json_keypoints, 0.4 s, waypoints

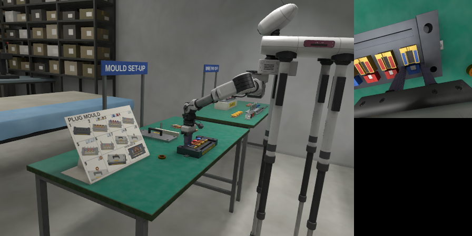R 584 212 41, 0 0 -100, 20 98 0, 39. Base. Camera 248 1603 523, 28 -94 -22, -95 -29 6
{"arm": {"points": [584.2, 211.2, 161.1, 578.0, 182.9, 41.0, 589.9, 240.4, 41.2]}, "base": [0.0, 0.0, 0.000]}

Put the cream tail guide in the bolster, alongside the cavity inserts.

{"arm": {"points": [584.4, 212.1, 165.1, 578.8, 186.4, 45.0, 589.8, 239.3, 45.3]}, "base": [0.1, 0.1, 0.000]}
